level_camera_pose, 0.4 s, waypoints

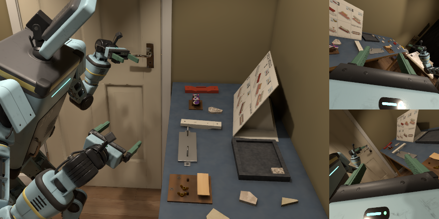R -132 574 889, 41 7 91, 85 34 -41, 110. L -162 546 1486, 67 7 -74, -70 -26 -66, 78. Base. Camera 1662, 0 48 88, 100 0 0
R467643472541507591585534459110 L459637621567507426430474434078 B500500500

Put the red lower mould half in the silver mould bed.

L488651642581521445448481417078
